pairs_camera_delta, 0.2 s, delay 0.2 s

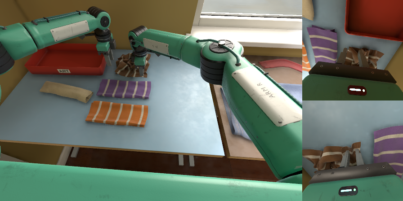R -50 -157 799, 1 57 82, -7 82 -57, 19. L -211 -206 752, -1 59 81, 7 -81 59, 36. Base. Head 4 54. Camera 571, 0 -58 -81

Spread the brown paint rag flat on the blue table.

R: position x=-1 y=+8 z=-1 rotation rx=-0.6 ry=-0.5 rz=+0.3 grip=-10 | L: position x=+0 y=+0 z=+0 | base forward=+0 left=+0 turn_left=+0.0
